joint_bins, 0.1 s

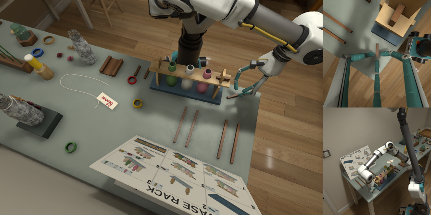R joints 152 -1 -117 87 -52 83 92, 523 104 48, 5 -22 -97, -94 33 -12, 24, tips 0 -18 199, 16 9 199, -16 9 199. Torso joints 107. Base. Camera 846 -240 656, -41 1 -91, 7 100 -2

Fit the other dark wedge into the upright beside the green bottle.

125 128 127 129 127 126 128 35 128 128 128 128 128 128 128 128 128 128 128 128 128
